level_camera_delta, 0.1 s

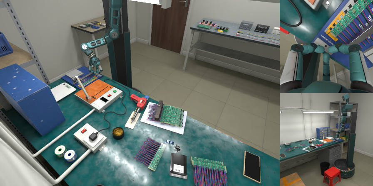R -390 770 1159, 0 100 0, -90 0 43, 13, tips 0 -15 137, 13 7 136, -12 7 137. Base. Camera 1560, 0 66 75, 100 0 0

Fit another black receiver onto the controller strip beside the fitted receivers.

R500504500500500500501t500500500i500500500m500500500 B500500500
